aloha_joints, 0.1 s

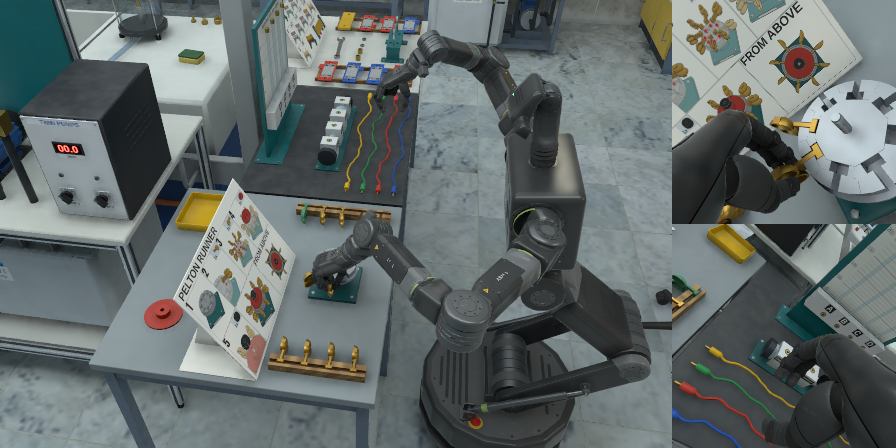R joints 128 71 -84 115 89 -91 44, 438 -316 257, 0 0 -100, 100 0 0, 42, tips 15 18 124, 24 75 125, 6 75 125, -10 41 66, -21 39 60. L joints 108 61 -98 112 64 -70 55, 529 273 81, 0 5 -100, -100 1 0, 4, tips 15 -36 125, 24 -54 125, 6 -56 126, -10 -43 56, -22 -42 51. Torso joints 215. Base. Camera 316 1291 1210, 14 -73 -66, -99 -17 -2
[1.893, 1.067, -1.703, 1.960, 1.123, -1.215, 0.964, 0.04, 0.015, -0.036, 0.125, 0.024, -0.054, 0.125, 0.006, -0.056, 0.126, -0.010, -0.043, 0.056, -0.022, -0.042, 0.051, 2.232, 1.234, -1.463, 2.001, 1.545, -1.596, 0.765, 0.44, 0.015, 0.018, 0.124, 0.024, 0.075, 0.125, 0.006, 0.075, 0.125, -0.010, 0.041, 0.066, -0.021, 0.039, 0.060, 0.215, 0.000, 0.000, 0.000]

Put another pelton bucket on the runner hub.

[1.893, 1.067, -1.703, 1.960, 1.124, -1.216, 0.964, 0.00, 0.015, -0.043, 0.123, 0.024, -0.052, 0.124, 0.006, -0.051, 0.124, -0.010, -0.043, 0.056, -0.021, -0.041, 0.051, 2.232, 1.234, -1.463, 2.001, 1.545, -1.596, 0.765, 0.44, 0.015, 0.018, 0.124, 0.024, 0.075, 0.126, 0.006, 0.075, 0.125, -0.010, 0.041, 0.067, -0.021, 0.039, 0.059, 0.215, 0.000, 0.000, 0.000]
